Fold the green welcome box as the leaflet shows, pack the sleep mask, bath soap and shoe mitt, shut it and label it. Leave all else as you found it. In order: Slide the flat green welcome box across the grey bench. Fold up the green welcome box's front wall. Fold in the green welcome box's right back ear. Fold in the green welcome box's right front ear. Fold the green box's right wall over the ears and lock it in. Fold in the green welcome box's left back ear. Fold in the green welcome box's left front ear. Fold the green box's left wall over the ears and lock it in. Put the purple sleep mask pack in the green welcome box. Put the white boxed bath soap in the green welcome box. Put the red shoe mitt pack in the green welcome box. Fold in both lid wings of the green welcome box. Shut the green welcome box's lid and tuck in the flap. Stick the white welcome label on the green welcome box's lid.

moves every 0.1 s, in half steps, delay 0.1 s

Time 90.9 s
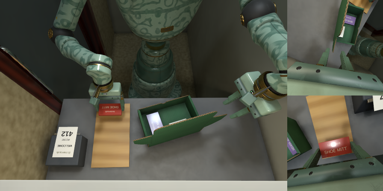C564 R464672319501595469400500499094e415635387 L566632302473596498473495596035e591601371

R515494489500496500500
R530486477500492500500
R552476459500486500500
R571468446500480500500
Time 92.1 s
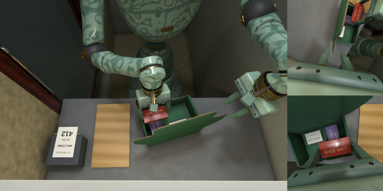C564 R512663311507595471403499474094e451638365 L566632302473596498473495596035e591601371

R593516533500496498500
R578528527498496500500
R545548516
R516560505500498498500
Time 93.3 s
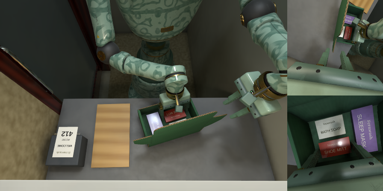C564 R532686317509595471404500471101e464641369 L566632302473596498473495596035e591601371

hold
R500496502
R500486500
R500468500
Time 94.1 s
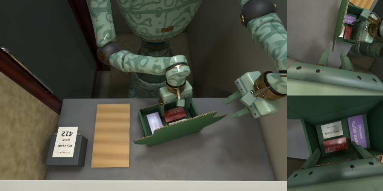C564 R531670317510595471405500468098e465640367 L566632302473596498473494596035e591601371

R414434478502458498497
R398450473502448498497
R399456467501442494497e404476493
R409458463497440490497e417478502
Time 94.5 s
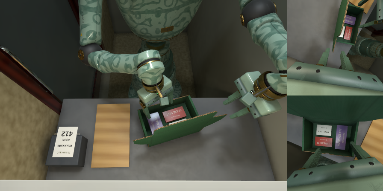C564 R512656312521595476421502439092e449636362 L566632302473596498473495596035e591601371

R421460463495438484497e433478504
R435464464496440480497e454480502
R443464461494440477497e470480493
R452466459492442475497e487478485
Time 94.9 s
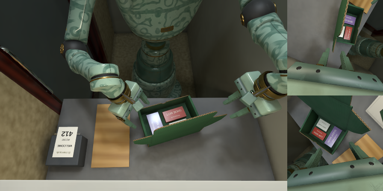C564 R495648303543590488458508409086e434631363 L566632302473596498473495596035e591601371

R458468460492444475497e498472474
R460468456492444475497e510462461
R469472441494450477497e529448442
R483476428496460482497e551432430
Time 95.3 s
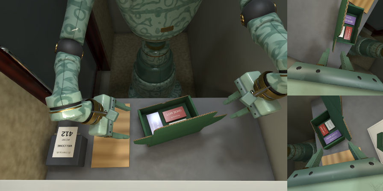C564 R486640293561579506502507400080e434624357 L566632302473596498473495596035e591601371

R498486436497476490497
R511496451496492498497
R509500473498500502497
R503500490500502502497
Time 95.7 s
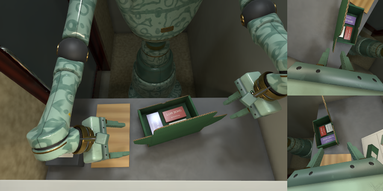C564 R486638280566574515518504402074e445611344 L566632302473596498473495596035e591601371

R500502498500502502497
R500500500498500502497
R500500502498500502497
R500500502500500502497
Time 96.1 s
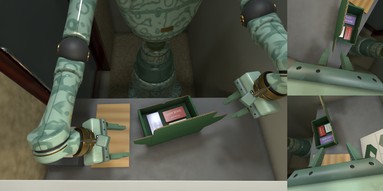C564 R486638279565575514518504402068e446609343 L566632302473596498473495596035e591601371

R500500500500500500497
R500498500500500500497
R500498502500500500497
R500498502500500500497
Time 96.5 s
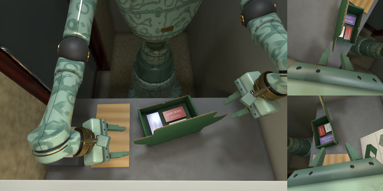C564 R486638279565575514517504402062e446609343 L566632302473596498473495596035e591601371

R500500502500500500497
R502498500500500500497
R502498500500500500497
R500500502500500500497
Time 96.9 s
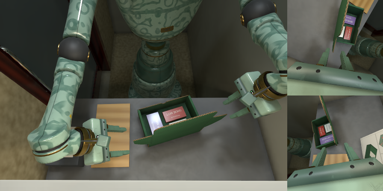C564 R486638279565575514517504402056e446609343 L566632302473596498473495596035e591601371

R500500502500500500497
R500498502500500500497
R500498500500500500497
R500500500500500500497
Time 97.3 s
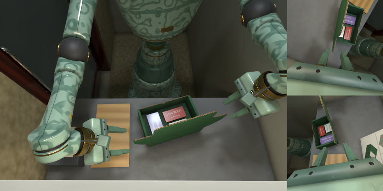C564 R486638279565575515518504402050e446609343 L566632302473596498473495596035e591601371

R500498502500500500497
R500498502500500500497
R500500502500500500497
R500500502500500500497
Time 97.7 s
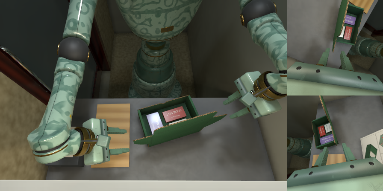C564 R486638279565575515517504402044e446609343 L566632302473596498473495596035e591601371

R500498502500500500497
R506504503498502500495 L500508502498498498500
R516516505 L500524504496496498500
R527528509498504500500 L497540506496494500500
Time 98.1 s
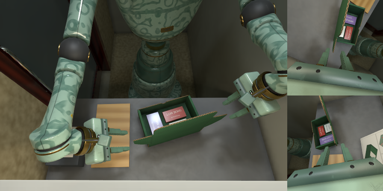C564 R487639280565575514517503401038e446610343 L566634302474597497472496596035e591602371

R535534509 L496548504496494500500
R533538507500502500496 L494550501
R531534507 L490548499
R526530506 L490540499500500500497
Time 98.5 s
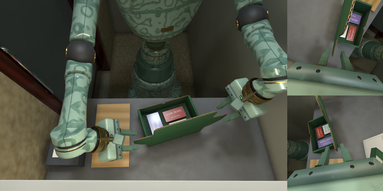C564 R494647281565575512515503401034e449616346 L564644303475597494469498595035e591609374

R518520504 L492526499
R510510503498500498466 L496514500500500500468
hold
R500498502500500500500
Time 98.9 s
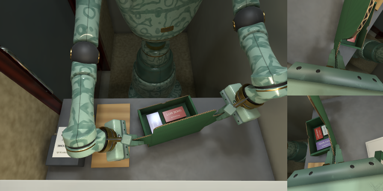C564 R497651282566574512515502401003e451618347 L563650302475597494469497595002e589611375

hold
R500500502500504500500 L498498502498496500500
R502500504500512500500 L498498504498488500500
R503500508498522500500 L497498508498476500500
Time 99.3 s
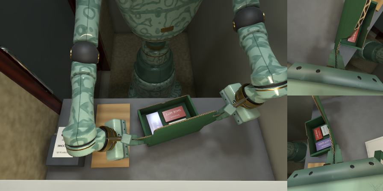C564 R497651282566574510513502401002e451619347 L563650302475597493466498594002e589612375

R503500512496534500500 L497498510496464498500
R505500514496540500500e481556552 L497500514496456498500
R506500517496542500500 L495500514496454500500
R509500515496544498500 L495500512496454500500
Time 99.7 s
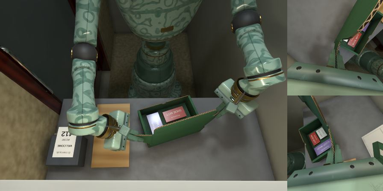C564 R498651284566574490486499401002e446629356 L562650305479597484441501581002e591617379

R509500515496544498500 L493500509494454499500
R511500515496542498500 L493500509494454499500e490528517
R511500513496542498500 L493500509496452500500
R513502513496544498500e522534544 L491502507496452502500
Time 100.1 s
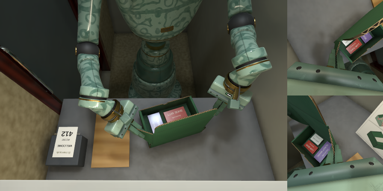C564 R499651287560572466454497411002e444639368 L561650307487596475417503556002e591624383

R513502511496544496500e532532545 L491502505494454501500
R513502511496542496500e536530542 L491502505494454501500
R513500511496542496500 L491502505494454501500
R513500509496542496500 L492502503494454503500
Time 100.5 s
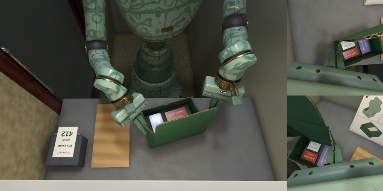C564 R502651290547569446427496432002e450646378 L559650308496594467403504523002e587628386

R513500507497542494500 L492502501494454503500
R515502507497544494500 L492502501494454503500
R515500507497542494500 L492502501494454503500
R513504509491538491500 L492504503490458503500
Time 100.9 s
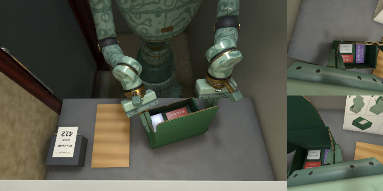C564 R505652291529566431408499460002e461651386 L557651308507593464401502487002e581630387

R509510513479530488500 L493510507480464500500
R503516516469518487500 L497514514468474495500
R499520516463506489500 L500520520463488491500
R497524516459502488500 L502524522457496488500
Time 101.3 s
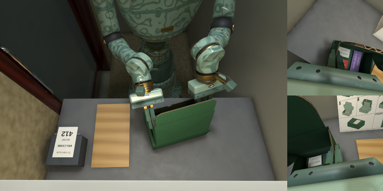C564 R507654294521550416403502477003e465654398 L555653310517584449406498465002e579635392

R497526514459502488500 L502526520457500486500e562528550
R499524512465502491500 L502524518461500488500e553516539
R499518510476502494500 L503518512471500491500
R497512506488502497500 L503512508482500494500
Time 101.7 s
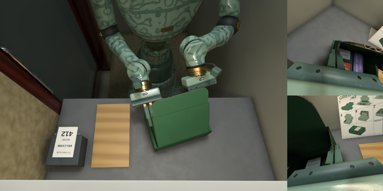C564 R508659297524521405403504476003e459655411 L555658314524565427406496466002e590642402

R498508502
hold
hold
L502498500498498500510
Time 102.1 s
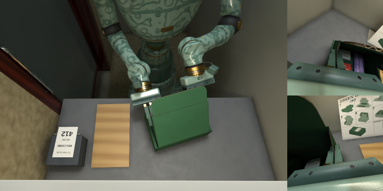C564 R508660298524517404403504476002e461655415 L555659315525561424406496466002e593642405

L499494506498498500522
R498502500502500500500 L491478527
L486462547500504498503
L485448553509518491500e499508514
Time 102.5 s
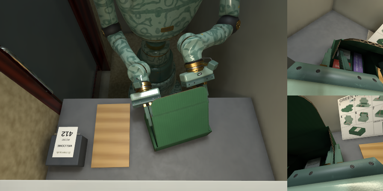C564 R507660297524517404403504477002e461655414 L554656319525560424406496466027e592644406

L488440547520534484503e504500498
L495442534526544480500e503492484
L500448522530548477504e500486476
L501452514530550477500e489482469
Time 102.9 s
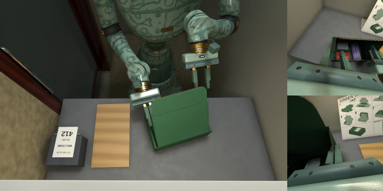C564 R507660298524517404403504477002e461655414 L552644328513569429401510492034e592644407

L499452512530552477503
L493458505528550478500
L486460499528550478500e448474453
L477466488528550477500e486448432
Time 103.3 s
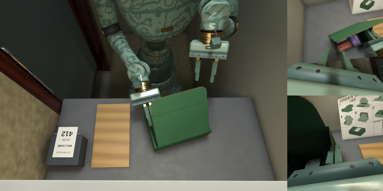C564 R507660298524517404403504477002e461655414 L551634330500583444409523533037e587640400

L468472475528552477504e536412411
R500502500 L460480458530550477500e530398410
L451488445530548479500e489400423
L439490438530550479500e454402435
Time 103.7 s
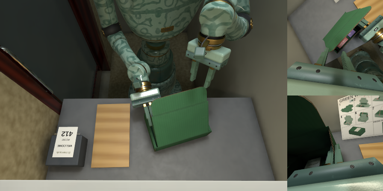C564 R507660298524517404403504477002e461655414 L544629323498593464434526570041e588624383

L437494438528548480504e435402446
L443506445524542484500e429414461
L454518454517536486500e432428476
L474532474509520493500e467464491
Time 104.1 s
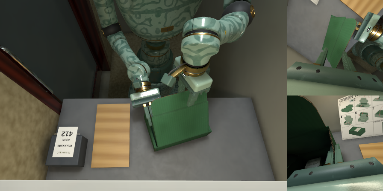C564 R507660298524517404403504477002e461655415 L531629310503599485465515592045e575603370

L488542495500506498505e500500500
L495554506e516528505
R508502505500496500500 L495556508
R507506509494494497500 L493558505
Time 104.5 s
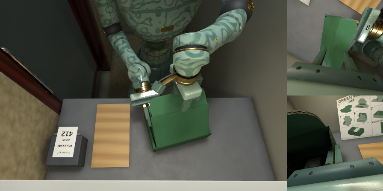C564 R507660297522517404402503478003e462655414 L529636311505599489472512595051e572598369

R505508509490494497500 L493550509496498502504
R507504509494496497500 L497546512
R505500507 L499544510
R504498502500498500500 L497538506
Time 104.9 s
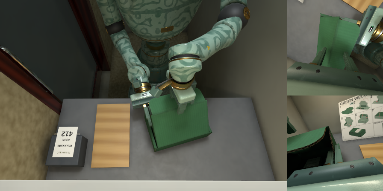C564 R507662298524511404403504476003e465655418 L528646313504599487472513595055e573605371

R502498500500498500510 L498528504498498500500
R502496502500498500509 L500518504
R499496508502500500521
R493496528502500500500 L502504500498500500497
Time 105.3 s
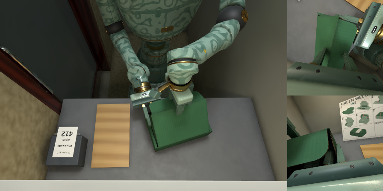C564 R508661299525510404403504475012e464655418 L528650313504599487471514595056e574608373

R486496545502498502495 L502504498
R475492552512494505500
R470490547523488510489
R470496523535482515500
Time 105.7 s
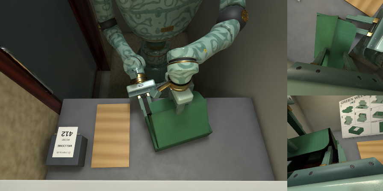C564 R504660309528518406404503472005e456654423 L528650314504599487471514595053e574609373

R474504502541478518495
R487514485535480517500 L502504498500498500500
R500522476523486512500
R508520477512492505500
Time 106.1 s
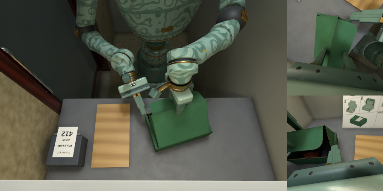C564 R500661308537544418409500459000e432650409 L528650314504599487471513595053e574608373

R507514485
hold
hold
hold
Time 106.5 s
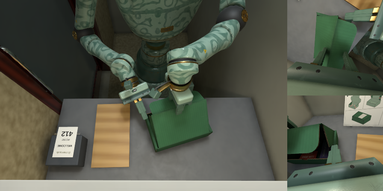C564 R501664306538547420410500457000e432649403 L528650314504599487471513595053e574608373

R500500500
hold
R500500498
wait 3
R500506498
